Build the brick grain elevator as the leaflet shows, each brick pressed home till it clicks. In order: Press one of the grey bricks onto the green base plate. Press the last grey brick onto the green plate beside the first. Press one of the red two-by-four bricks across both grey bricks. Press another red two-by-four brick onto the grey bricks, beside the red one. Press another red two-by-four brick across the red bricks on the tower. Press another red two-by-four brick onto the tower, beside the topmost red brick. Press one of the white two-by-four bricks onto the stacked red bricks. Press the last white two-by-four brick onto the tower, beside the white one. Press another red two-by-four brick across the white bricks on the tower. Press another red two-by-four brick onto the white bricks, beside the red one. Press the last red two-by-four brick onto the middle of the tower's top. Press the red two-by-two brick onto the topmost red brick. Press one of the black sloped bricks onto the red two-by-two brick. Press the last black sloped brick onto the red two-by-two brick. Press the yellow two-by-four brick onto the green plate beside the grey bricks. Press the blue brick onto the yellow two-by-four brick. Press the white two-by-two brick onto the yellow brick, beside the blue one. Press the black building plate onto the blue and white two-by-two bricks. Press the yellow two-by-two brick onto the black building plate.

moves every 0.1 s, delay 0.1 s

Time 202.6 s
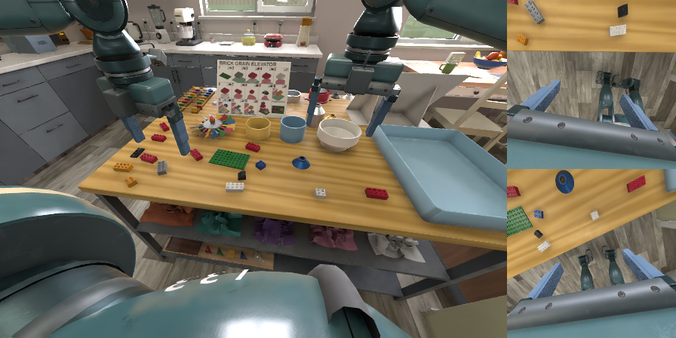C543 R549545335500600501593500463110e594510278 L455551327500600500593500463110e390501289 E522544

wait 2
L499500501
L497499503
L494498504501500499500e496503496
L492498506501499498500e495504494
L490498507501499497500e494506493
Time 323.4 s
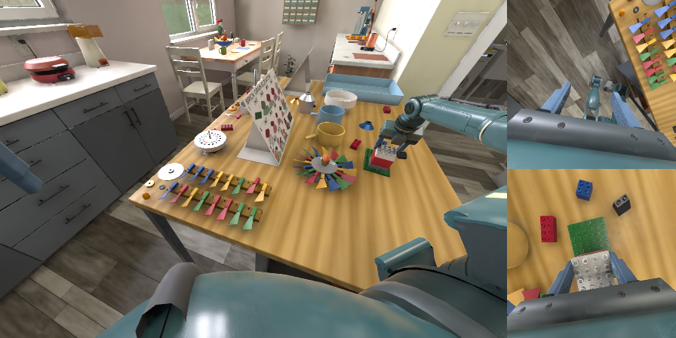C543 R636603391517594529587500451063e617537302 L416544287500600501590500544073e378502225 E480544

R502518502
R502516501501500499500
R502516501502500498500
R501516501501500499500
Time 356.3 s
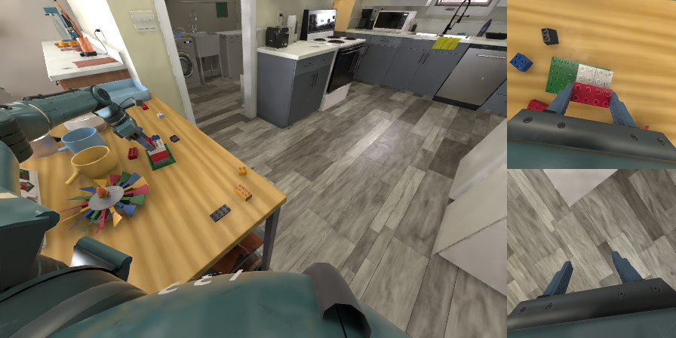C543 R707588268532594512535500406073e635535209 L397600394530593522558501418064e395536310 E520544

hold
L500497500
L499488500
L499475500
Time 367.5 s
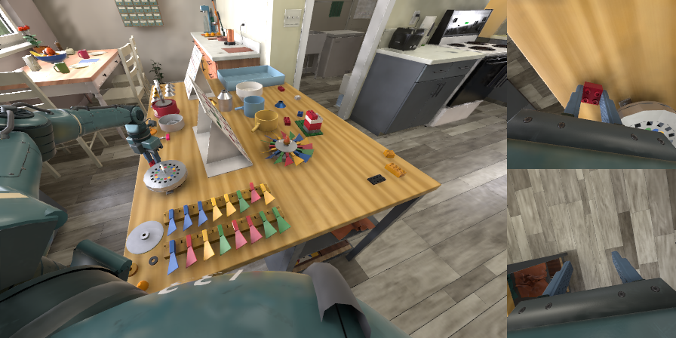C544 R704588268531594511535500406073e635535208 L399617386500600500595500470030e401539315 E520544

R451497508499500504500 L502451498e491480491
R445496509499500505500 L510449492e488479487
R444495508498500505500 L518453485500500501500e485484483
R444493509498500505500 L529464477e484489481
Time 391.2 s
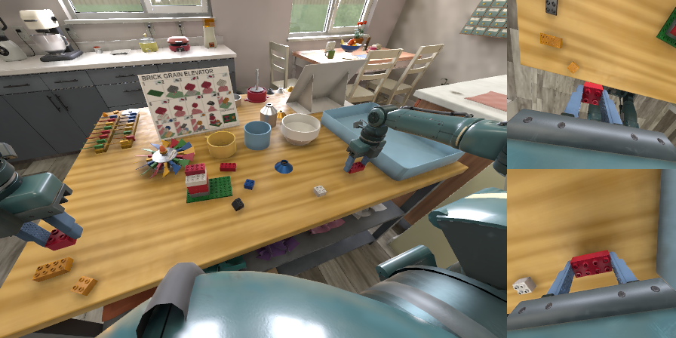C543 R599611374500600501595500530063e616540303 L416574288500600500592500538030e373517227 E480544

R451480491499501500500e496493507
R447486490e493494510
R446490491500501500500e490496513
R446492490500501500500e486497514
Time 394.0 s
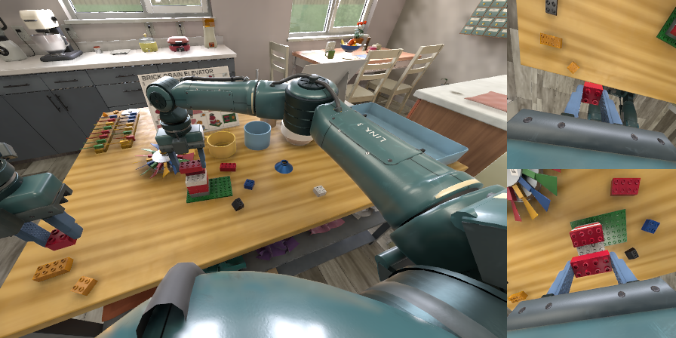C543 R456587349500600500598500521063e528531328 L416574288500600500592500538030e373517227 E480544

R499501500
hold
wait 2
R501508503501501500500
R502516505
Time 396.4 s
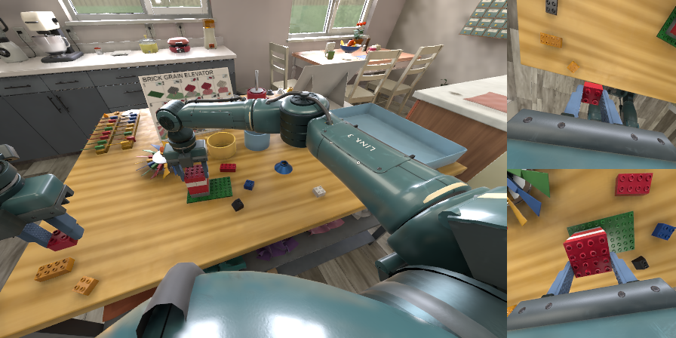C543 R455600352500600502598500519063e526538329 L416575288500600500592500538030e372518228 E480544

hold
R500516500
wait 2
R500508500
R500502500500500500510
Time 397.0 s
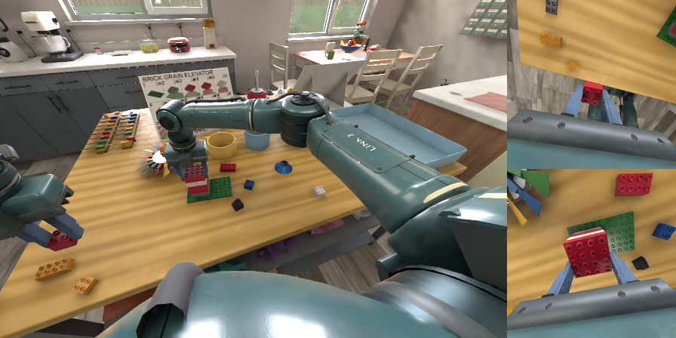C543 R455600352500600502598500519063e526538329 L416575288500600500592500538030e372518228 E480544

R500500500
hold
hold
R500498501
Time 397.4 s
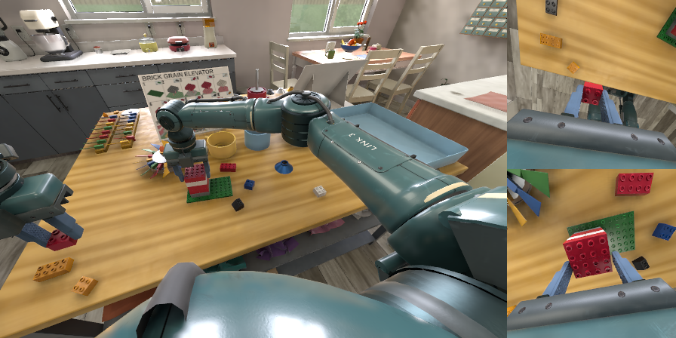C543 R456600351500600502598500519073e527538328 L416575288500600500592500538030e373517227 E480544

R500489502
R502478503500501500515
R507468511502502500500
R513465520503503500500
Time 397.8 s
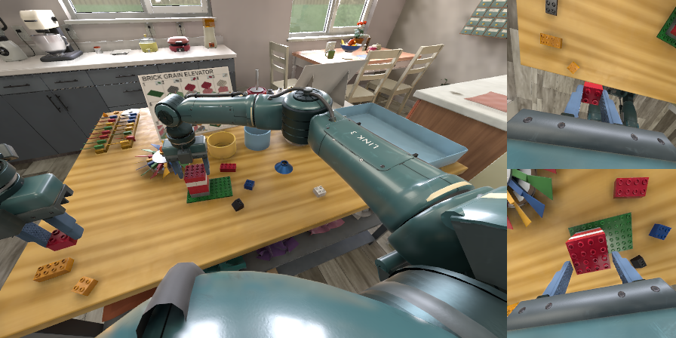C543 R456596352500600502598500519073e528536328 L416575288500600500592500538030e373517227 E480544

R520474531504505500500e513484503
R525486540505507501500e516489504
R528500544506508501500
R528511543506508501500
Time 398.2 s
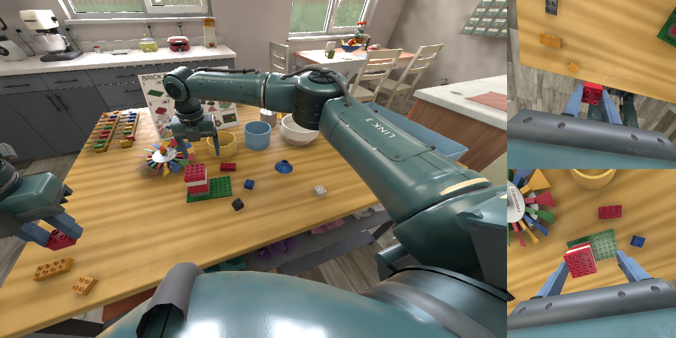C543 R464584364499600508599500512088e533529330 L416574288500600500592500538030e373517227 E480544

R524526536505506500500
R518536528504505500500
R512541518503503500500
R507538511502502500500
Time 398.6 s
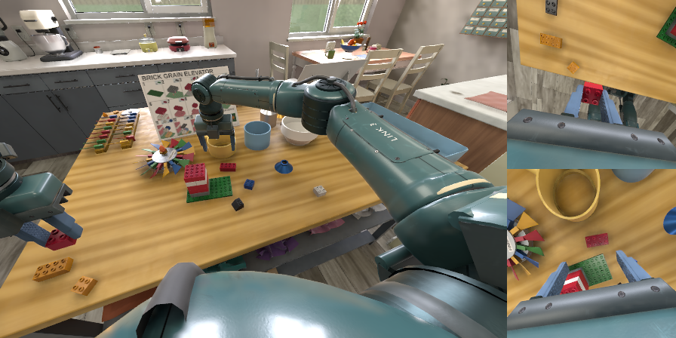C543 R473591378500599515600500503088e537534331 L416574288500600500592500538030e373517227 E480544

R503530506
R502521504501501500500e497508499
R501514502
R501508501
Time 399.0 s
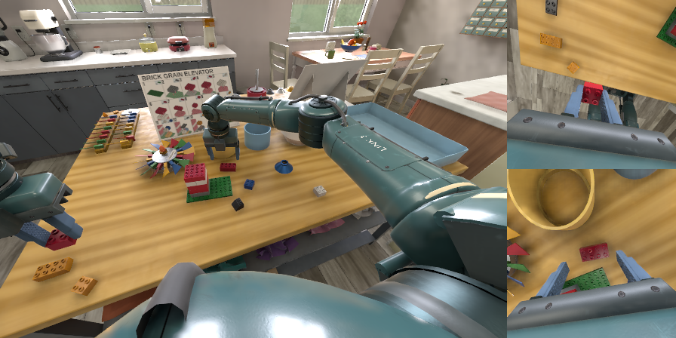C543 R476607382500599517600500500088e537541331 L416574288500600500592500538030e373517227 E480544

hold
hold
R500500500
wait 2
R502509502
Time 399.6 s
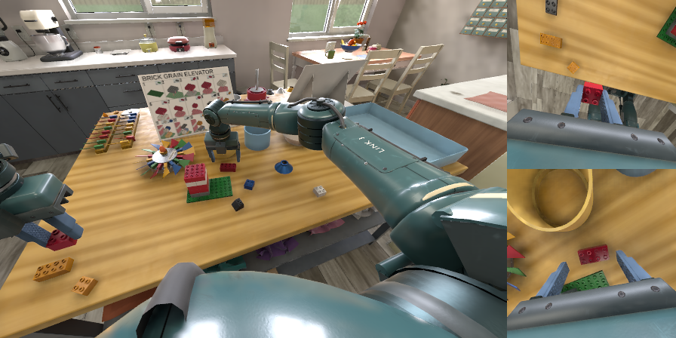C543 R476609383500598517600500500088e537542331 L416575288500600500592500538030e373517227 E480544

R503517503500501500500
R503522502
R501521501500501500500
R501518500
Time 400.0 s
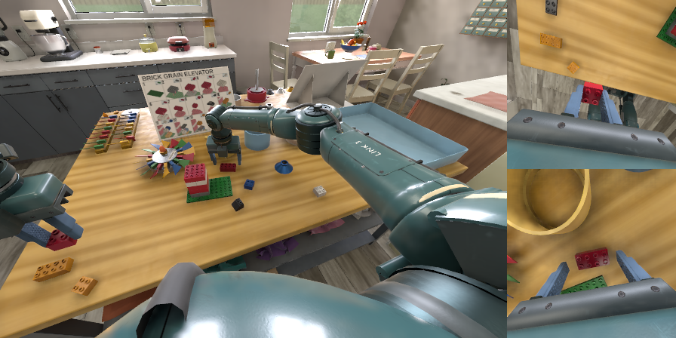C543 R477615384500599517600500499088e536545331 L416575288500600500592500538030e373517227 E480544

R500512500
hold
hold
hold
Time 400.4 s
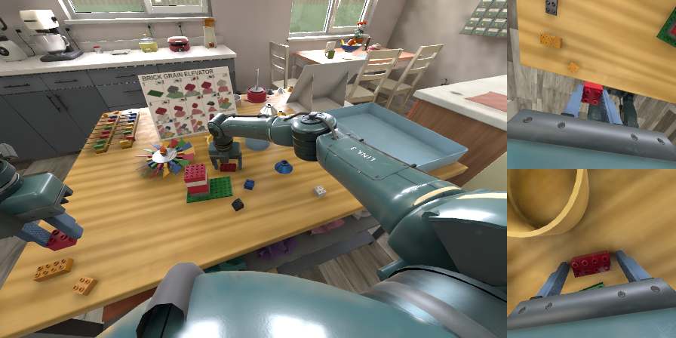C543 R477620384501599517600500498088e535549330 L416575288500600500592500538030e373517227 E480544

R500500500500500500460
R500500500500500500460
R500500500500500500460
R500500500500500500460
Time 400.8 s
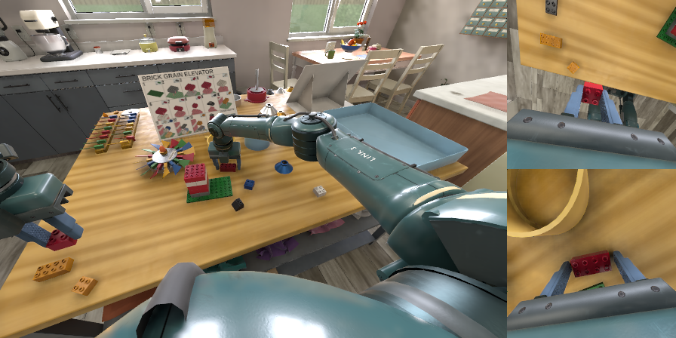C543 R477620384501599517600500498073e535548330 L416575288500600500592500538030e373517227 E480544

R500500500500500500460
R500500500500500500490
R500500500500500500490
R500500500500500500490
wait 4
R499489499
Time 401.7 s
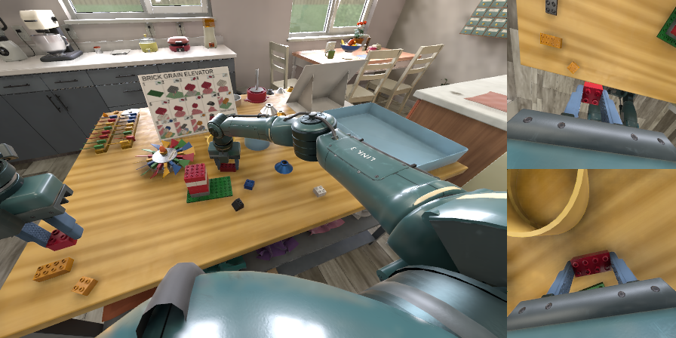C543 R477620384501599517600500498063e535548330 L416575288500600500592500538030e373517227 E480544

R498475498
R497460496500499500500e506476505
R495452494e507470503
R494447493500498500500
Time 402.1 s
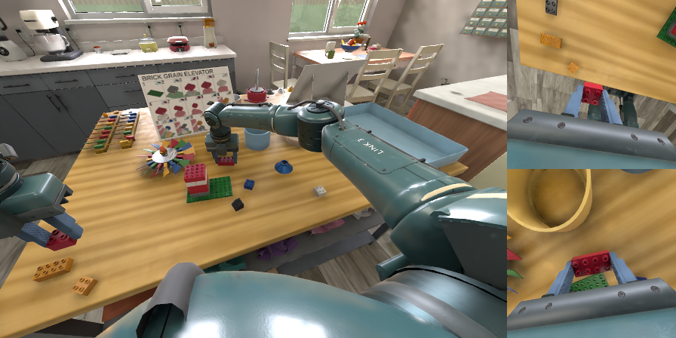C543 R476608382500598517600500499063e537543331 L416575288500600500592500538030e373517227 E480544

R492447490500498500500
R487452483500497500500
R481458476500495500500
R474473466500493500500
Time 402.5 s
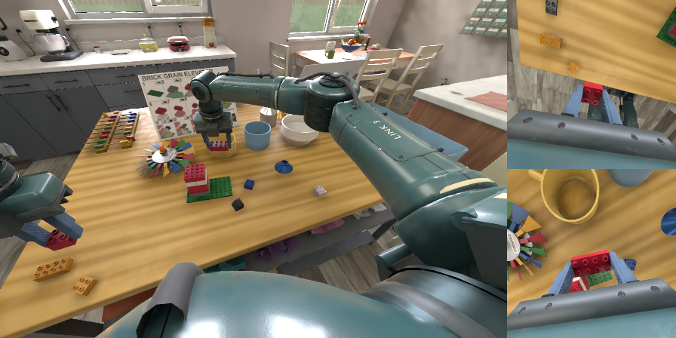C543 R472587377499598518600500503063e538531331 L416575288500600500592500538030e373517227 E480544

R470489460500491499500e486489495
R470505461500492499500e483497495
R473514466500493500500e485505496
R481518475500495501500e489507498
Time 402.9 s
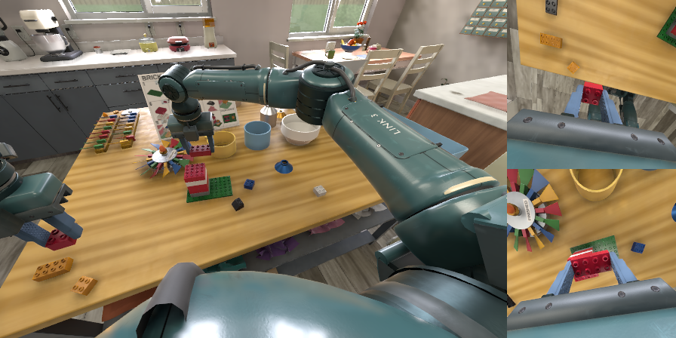C543 R461582363498598518599499513063e533527330 L416574288500600500592500538030e373517227 E480544

R488516484500497501500
R494512492500498500500
R496509495
hold
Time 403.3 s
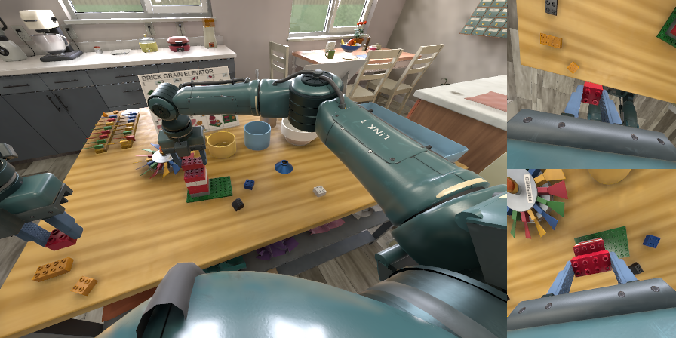C543 R455589355497598518598499519063e530529329 L416574288500600500592500538030e373517227 E480544

hold
hold
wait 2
R500503501
R501507502501500500500
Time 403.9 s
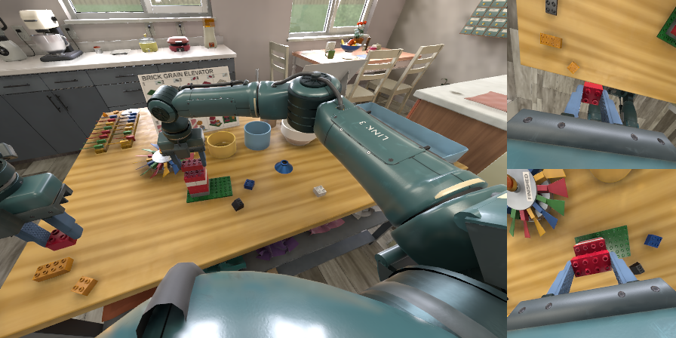C543 R455590355497598518598499519063e529530329 L416574288500600500592500538030e373517227 E480544

R501508501
R500505500
R500503500
hold
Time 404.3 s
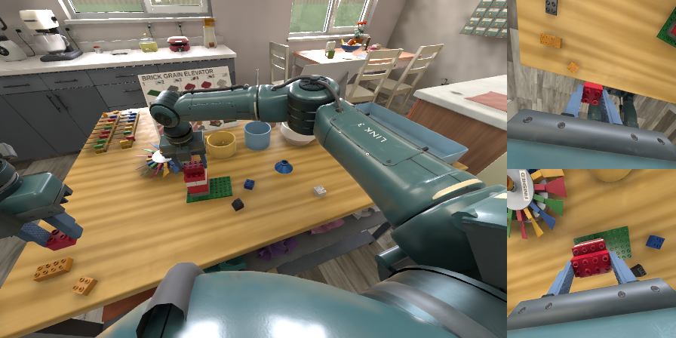C543 R455593355497598519598499519063e529531329 L416574288500600500592500538030e373517227 E480544

R501501501
hold
R500501501
R499501500
hold
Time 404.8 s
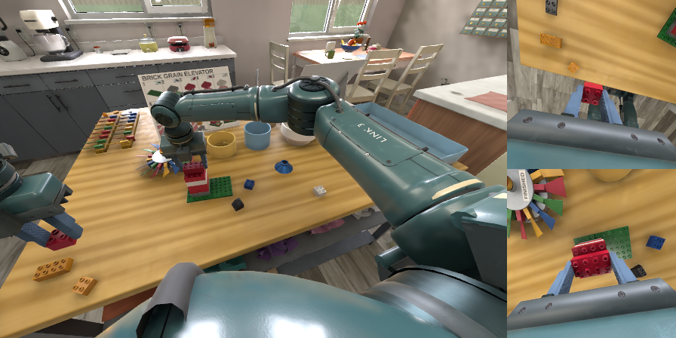C543 R455593355497598519598499519063e529532329 L416574288500600500592500538030e373517227 E480544

R499500499
R500500499
R500502500
R500507501
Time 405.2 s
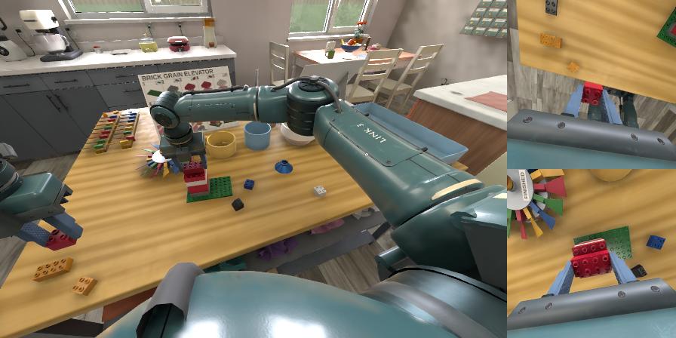C543 R455593355497598519598499519063e529532329 L416574288500600500592500538030e373517227 E480544

R500513501
R500516502499500500500
R500518502
hold
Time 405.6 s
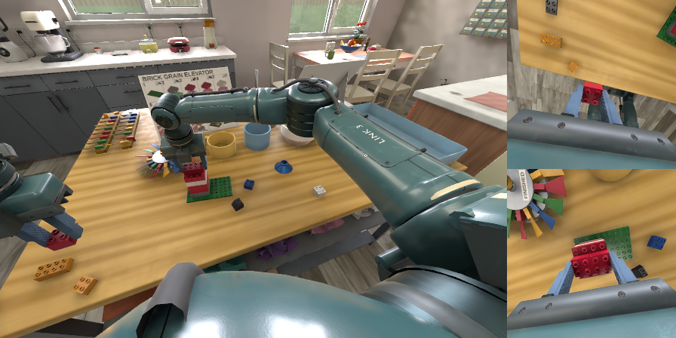C543 R454594356497598520598500519063e529533329 L416574288500600500592500538030e372517228 E480544

hold
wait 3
R500508501
R500502500500500500510
R500500500
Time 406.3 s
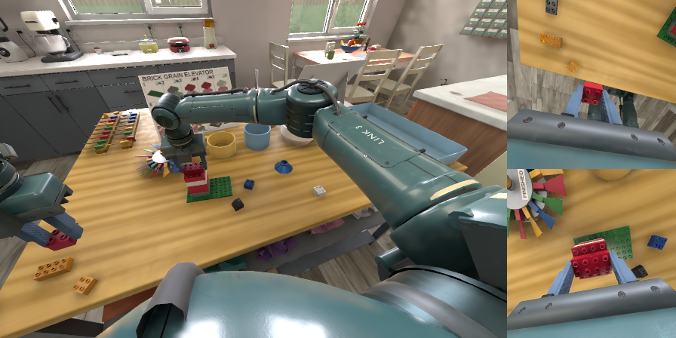C543 R454594356497598519598500519063e529533329 L416574288500600500592500538030e372517228 E480544

hold
hold
R500498500 L501499501
R500489500 L504493508500501500500
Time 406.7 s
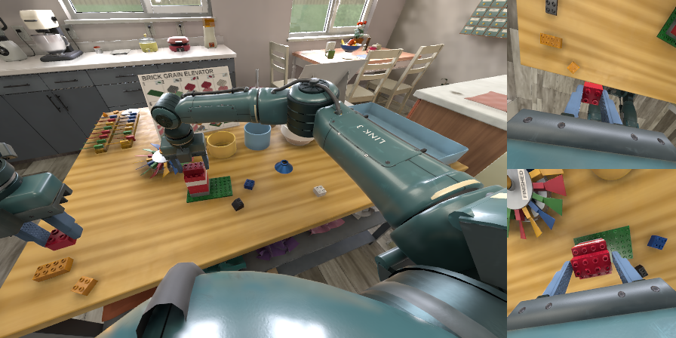C543 R455594355497598519598500519073e529533329 L416574288500600500592500538030e373517227 E480544

R503479500 L509486516
R517476500499500500500e517483504 L517487529500502500500
R532480499498500500500 L524493541500504500500
R545489497497500499500 L528501547500505500500
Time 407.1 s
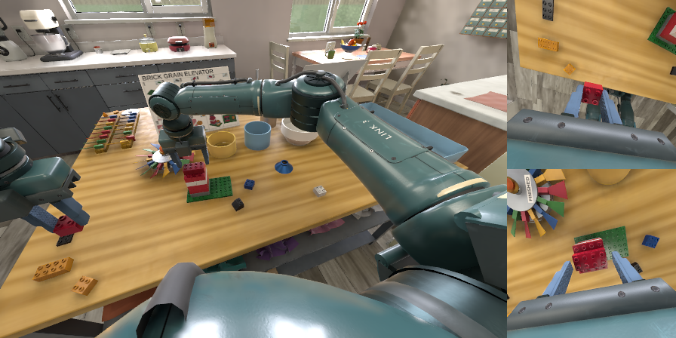C543 R457587355497598518598500519073e532529330 L420570295500600500593500537030e375513235 E480544

R551497496496500499500 L529507548501504500500
R553500496496500499500 L529510548502504500500e527496547
R554501496496500499500 L529510548501504500500e530499545
R554501496496500499500 L528510548501504500500e532503543
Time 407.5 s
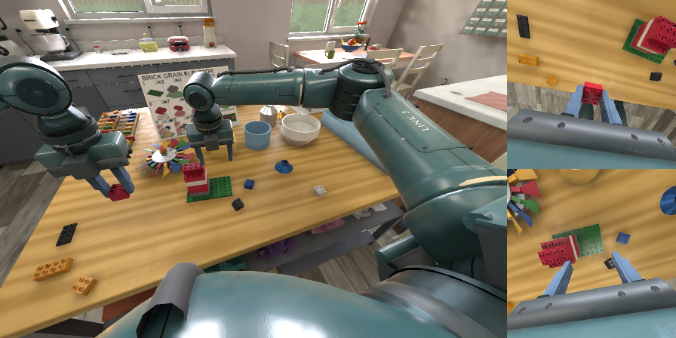C543 R478584353497599514598500519073e553526333 L431572314500600500595500531030e386510256 E480544

R554501496496500499500 L528511548501504500500e534507541
R553501496496500499500 L528510548501505500500e536509538
R553501496496500499500 L528510548501505500500e539512536
R553501496497500499500 L526511545501504500500e540513532
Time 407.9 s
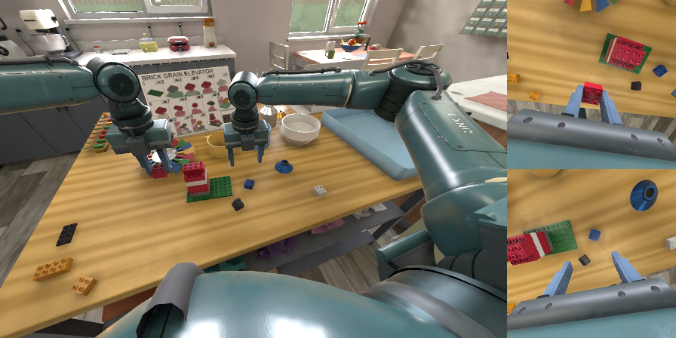C543 R497584352498600510598500519073e574527330 L441575332500600501597500526030e400513274 E480544

R554501496497500499500 L523512540501503500500
R554501496496500499500 L517510531501503500500
R552501496496500499500e541503476 L511508522
R547502496497500499500e534503477 L506507513501501500500
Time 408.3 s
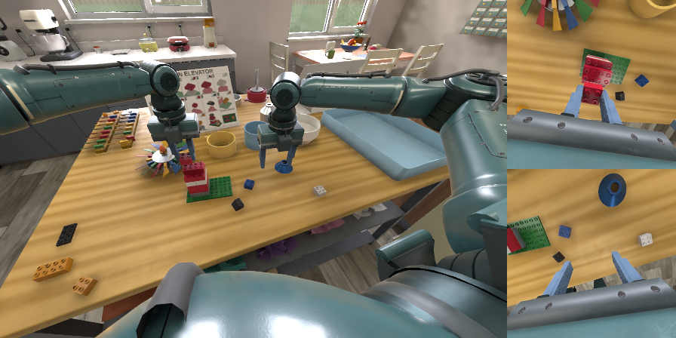C543 R523585350499600504598500519073e594529322 L453580351500600501598500520030e416519286 E480544

R540505497497500499500e528503479 L504505508
R526511498e517506487
R513514500
R504513500
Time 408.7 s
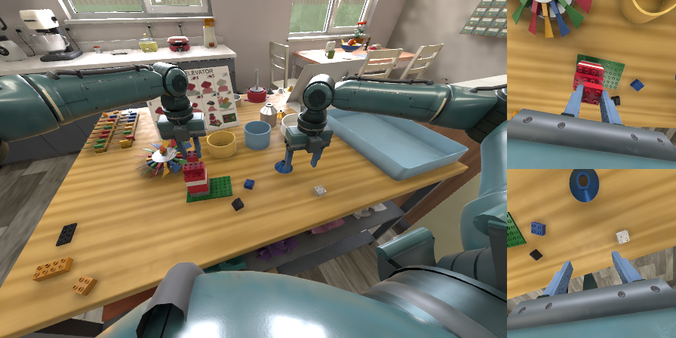C543 R539587349499600500598501519073e606530314 L455582355500600502598500519030e421521288 E480544

R500509500
hold
R500501500
hold
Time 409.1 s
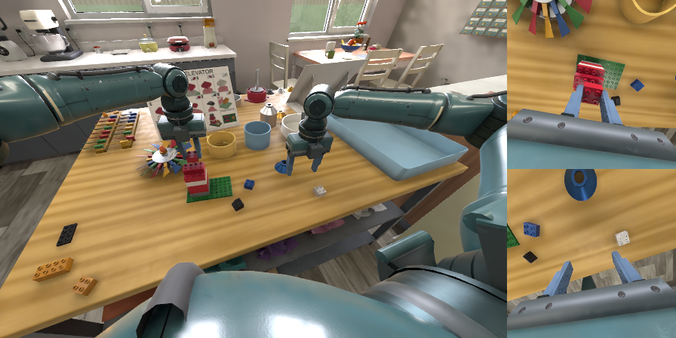C543 R540592348500600500598500519073e606532314 L455582355500600502598500519030e421521288 E480544

hold
L497507499500499499500
L495514499
L495515499500499499500
L498511499
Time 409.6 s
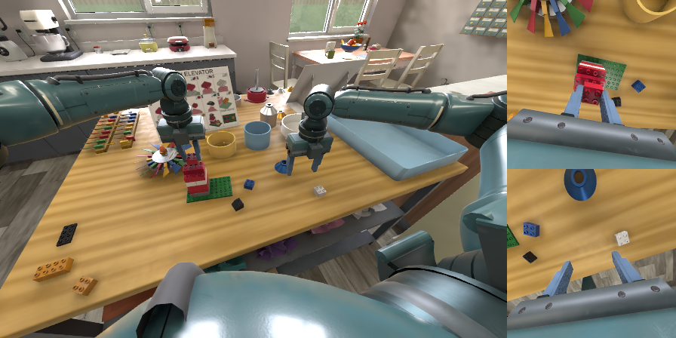C543 R540592348500600500598500519073e606532314 L454585355501600502598499520030e419522288 E480544

L500506499
L500503500
L500501501
L501501500
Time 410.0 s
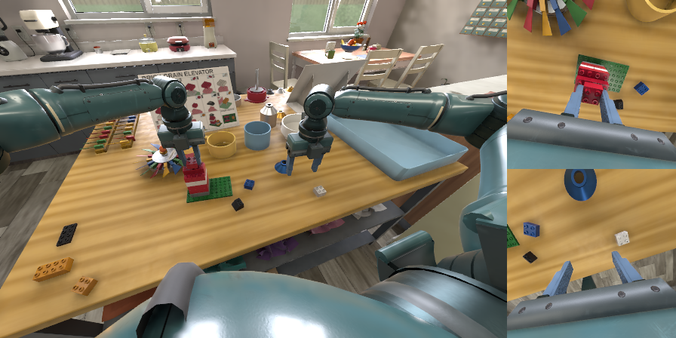C543 R540592348500600500598500519073e606532314 L453588354501600502598499520030e418524288 E480544

L501500500
L499500500
L499500500
L500500499
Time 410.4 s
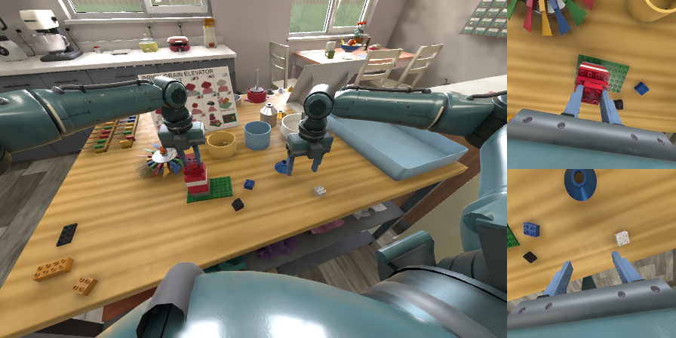C543 R540592349500600500598500519073e606532314 L453588355501600502598499520030e418524288 E480544

hold
L500501500
L500507501
L500512501
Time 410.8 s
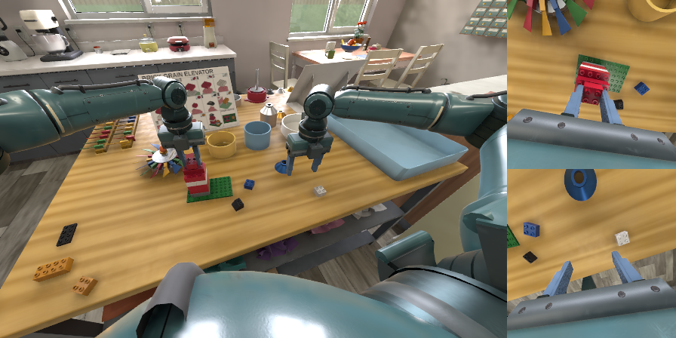C543 R540592348500600500598500519073e606532313 L453588354501600502598499520030e418524288 E480544

L501515500499500500500
L501515500
hold
hold
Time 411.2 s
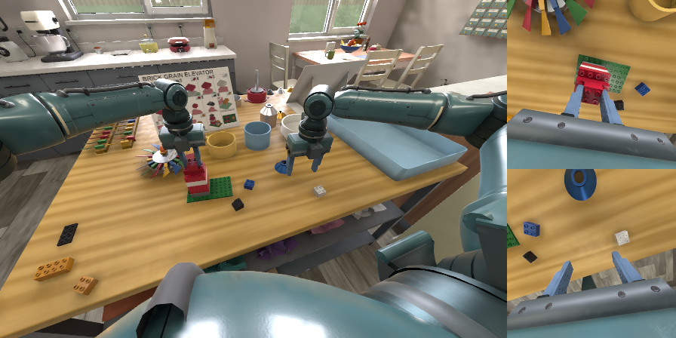C543 R540592349500600500598500519073e606532314 L453590355501600501598499521030e419526289 E480544

hold
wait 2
R497493495 L500508501
R495482489 L500502501500500500511
R494468486 L500500501
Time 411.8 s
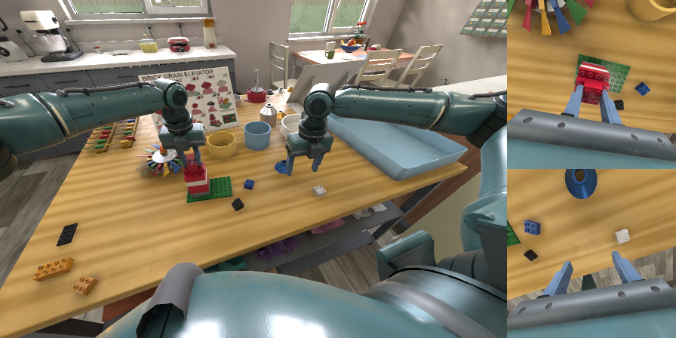C543 R540589347500600500598500519073e606532314 L453589355501600501598499520031e419525289 E480544

R494458485 L500497500
R494452485 L499487497e498489497
R494450486e496480500 L497477494e494483494
R495449486 L493465486e486477489
